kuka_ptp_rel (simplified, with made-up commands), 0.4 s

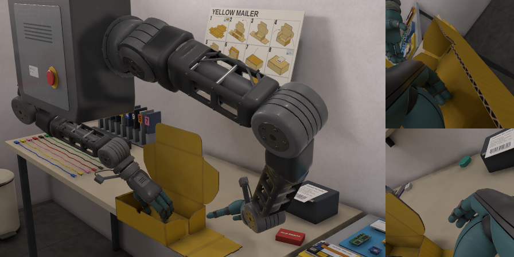R joints 34 76 -98 109 26 24 96, 294 -194 852, -23 88 -42, 97 17 -18, 84, tips 15 -3 125, 21 96 126, 4 96 126, -13 97 122. L joints 3 46 -72 121 -1 -36 -10, 237 39 777, 38 2 -92, -8 100 -2, 58, tips 13 -12 124, 17 -87 125, 4 -83 125, -12 -84 121. Torso joints 438. Base. Camera -525 -1048 1440, 62 73 -29, 76 -65 -1

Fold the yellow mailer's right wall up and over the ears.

R: PTP_REL {A1 -8.77, A2 1.88, A3 3.36, A4 -2.51, A5 3.98, A6 12.30, A7 -21.82}
L: PTP_REL {A1 -2.32, A2 0.36, A3 0.12, A4 0.58, A5 -2.84, A6 0.22, A7 1.00}
L: GRIP(56.9)
